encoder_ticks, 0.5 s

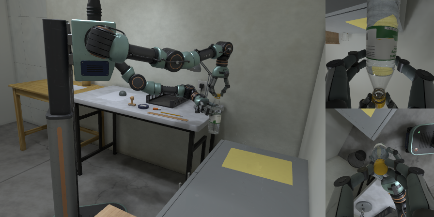R joints 72 -16 33 -5 -105 -163, 680 -70 1049, 0 0 -100, -100 4 0, 23, tips 0 -20 145, 12 18 146, -12 21 146. L joints 37 -10 48 -112 64 3, 675 -67 948, 32 -91 -26, 94 33 -1, 51, tips 0 36 145, 12 -32 146, -12 -32 146. Torso joints 747. Camera 30 -1219 1342, 28 92 -29, 96 -27 5
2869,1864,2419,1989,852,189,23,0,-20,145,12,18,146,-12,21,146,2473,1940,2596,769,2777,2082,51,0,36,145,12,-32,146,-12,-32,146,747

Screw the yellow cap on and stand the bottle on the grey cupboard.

2854,1860,2446,1978,841,662,6,0,1,136,12,3,141,-12,2,139,2472,1939,2600,768,2778,2084,36,0,16,140,12,-17,142,-12,-19,143,748
